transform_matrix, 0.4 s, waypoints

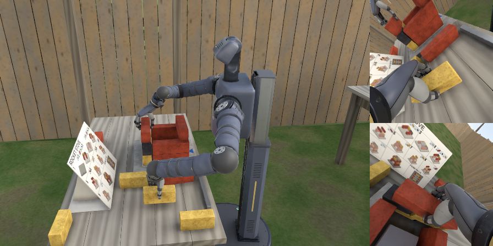R 500 -66 212, 0 -1 -100, 98 18 0, 49, tips 15 14 125, 21 78 126, 4 78 125, -12 78 122, -28 78 109. L 373 333 80, 1 0 -100, -16 99 0, 44, tips 15 -17 124, 21 -76 125, 4 -76 125, -13 -76 121, -27 -88 110. Base. Camera 199 1432 951, 5 -90 -43, -100 -5 0
right matrix: -0.183 0.983 0.004 0.500 0.983 0.183 -0.009 -0.066 -0.010 0.002 -1.000 0.212; gripper: 0.049; thumb: 0.015 0.014 0.125; index: 0.021 0.078 0.126; middle: 0.004 0.078 0.125; ring: -0.012 0.078 0.122; little: -0.028 0.078 0.109
left matrix: -0.987 -0.162 0.010 0.373 -0.162 0.987 0.000 0.333 -0.010 -0.002 -1.000 0.080; gripper: 0.044; thumb: 0.015 -0.017 0.124; index: 0.021 -0.076 0.125; middle: 0.004 -0.076 0.125; ring: -0.013 -0.076 0.121; little: -0.027 -0.088 0.110
base: 0.000 0.000 0.000

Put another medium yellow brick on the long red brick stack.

right matrix: -0.141 0.990 0.004 0.505 0.990 0.141 -0.008 -0.084 -0.008 0.003 -1.000 0.262; gripper: 0.074; thumb: 0.015 0.002 0.124; index: 0.021 0.090 0.125; middle: 0.004 0.090 0.125; ring: -0.012 0.090 0.122; little: -0.028 0.090 0.109
left matrix: -0.985 -0.171 0.011 0.375 -0.171 0.985 0.000 0.269 -0.011 -0.002 -1.000 0.166; gripper: 0.029; thumb: 0.017 -0.048 0.116; index: 0.020 -0.056 0.121; middle: 0.004 -0.066 0.122; ring: -0.013 -0.073 0.121; little: -0.027 -0.089 0.110
